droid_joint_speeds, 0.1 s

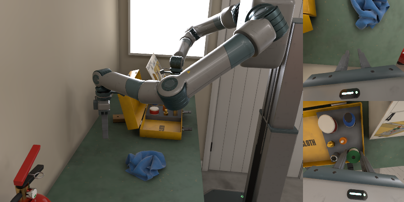R joints 58 52 -102 121 53 -71 93, 407 -256 72, -1 0 -100, -26 -97 0, 47. L joints 53 27 -56 69 -128 93 48, 696 260 119, -1 4 -100, -27 96 4, 35. Torso joints 903. Base. Camera 380 1325 738, 10 -92 -38, -99 -12 3

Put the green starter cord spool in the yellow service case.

[-0.04, -0.02, -0.01, -0.05, -0.04, 0.04, -0.01, 0.68, 0.00, 0.00, 0.00, 0.00, 0.00, 0.00, 0.00, 0.73, 0.000, 0.000, 0.000, 0.00]
